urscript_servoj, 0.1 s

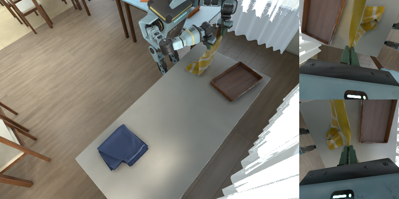R joints 122 30 -87 97 -78 84 -23, 496 -78 333, 11 21 -97, 99 1 12, 4. L joints 108 31 -68 99 -89 102 -22, 494 116 333, 11 -14 -98, -99 0 -11, 4. Torso joints 471. Base. Camera 1021 -1134 1404, -44 31 -84, 71 69 -11
servoj([2.1260, 0.5265, -1.5201, 1.6974, -1.3680, 1.4727, -0.4041]) # right
rq_move(245) # right
servoj([1.8877, 0.5412, -1.1911, 1.7259, -1.5609, 1.7716, -0.3925]) # left
rq_move(245) # left
set_torso([0.471])
set_base([0.000, 0.000, 0.0000])

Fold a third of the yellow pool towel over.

servoj([2.1805, 0.5290, -1.4896, 1.6858, -1.3496, 1.5102, -0.4097]) # right
rq_move(244) # right
servoj([1.9922, 0.5368, -1.2239, 1.7058, -1.5109, 1.7631, -0.3898]) # left
rq_move(244) # left
set_base([0.000, 0.000, 0.0001])
